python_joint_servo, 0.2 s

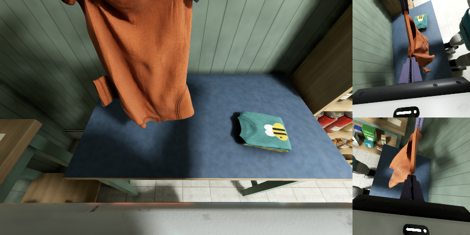R joints 127 38 -85 95 -53 76 -29, 437 -32 425, 21 57 -79, 97 0 25, 3. L joints 128 56 -86 92 -49 89 -46, 440 180 427, 20 -58 -79, -97 1 -25, 3. Torso joints 321. Base. Head 0 54. Camera 143 0 480, 58 0 -81, 0 -100 0
right.servo_j([2.216, 0.669, -1.484, 1.654, -0.931, 1.330, -0.511])
right.gripper.move(0.003)
left.servo_j([2.226, 0.984, -1.502, 1.611, -0.850, 1.545, -0.805])
left.gripper.move(0.003)
torso.move(0.321)
base.move(0.000, 0.000, 0.000)
head.move(-0.002, 0.949)

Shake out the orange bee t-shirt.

right.servo_j([2.216, 0.653, -1.472, 1.621, -0.941, 1.344, -0.520])
right.gripper.move(0.001)
left.servo_j([2.222, 0.962, -1.486, 1.577, -0.864, 1.554, -0.808])
left.gripper.move(0.000)
